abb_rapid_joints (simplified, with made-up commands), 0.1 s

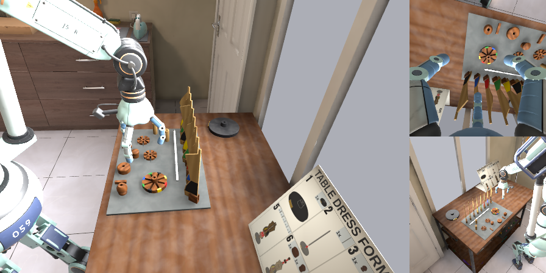R joints -30 6 111 -6 55 -60, 351 200 245, 0 -1 -100, -6 100 -1, 107, tips 0 -64 147, 52 30 147, -52 30 147. Torso joints 250. Base. Camera 644 -310 717, -16 78 -61, 97 25 7
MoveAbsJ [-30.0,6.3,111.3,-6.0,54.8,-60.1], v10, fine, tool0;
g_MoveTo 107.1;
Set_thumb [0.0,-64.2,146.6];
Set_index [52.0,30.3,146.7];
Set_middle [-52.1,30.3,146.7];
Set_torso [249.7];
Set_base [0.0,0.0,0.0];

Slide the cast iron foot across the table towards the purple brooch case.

MoveAbsJ [-32.6,6.9,113.2,-6.0,52.4,-58.8], v150, fine, tool0;
g_MoveTo 89.3;
Set_thumb [0.0,-57.2,146.6];
Set_index [42.0,24.3,146.7];
Set_middle [-42.1,24.3,146.7];
